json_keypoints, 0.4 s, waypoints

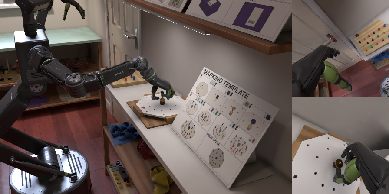R 554 -560 54, 2 -2 -100, 94 -33 3, 21, tips 17 21 107, 17 72 108, 6 43 74, -10 41 63, -22 40 58. L 288 174 343, 0 0 -100, -100 0 0, 96, tips 15 12 123, 21 -106 124, 4 -106 125, -13 -107 122, -28 -104 102. Base. Camera -25 -1737 685, 35 84 -42, 92 -38 0
{"right": {"points": [551.0, -557.3, 173.7, 534.0, -553.2, 53.2, 573.2, -566.7, 54.3], "thumb": [17.0, 21.5, 106.9], "index": [16.9, 72.4, 107.5], "middle": [6.2, 43.4, 73.7], "ring": [-10.1, 40.8, 62.9], "little": [-21.9, 39.8, 57.5]}, "left": {"points": [287.7, 174.1, 463.2, 229.5, 174.2, 343.2, 345.5, 174.3, 343.1], "thumb": [15.0, 12.0, 123.1], "index": [21.1, -105.6, 124.2], "middle": [4.0, -106.2, 125.3], "ring": [-12.6, -106.9, 121.5], "little": [-28.1, -104.4, 102.2]}, "base": [0.0, 0.0, 0.000]}

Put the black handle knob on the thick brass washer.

{"right": {"points": [551.0, -557.5, 200.0, 534.1, -553.5, 79.5, 573.1, -567.0, 80.6], "index": [16.9, 72.4, 107.2], "middle": [6.2, 43.6, 74.1], "ring": [-10.1, 40.8, 64.9], "little": [-21.5, 39.7, 58.4]}, "left": {"points": [287.8, 174.3, 463.1, 229.7, 174.2, 343.2, 345.7, 174.2, 343.1]}}
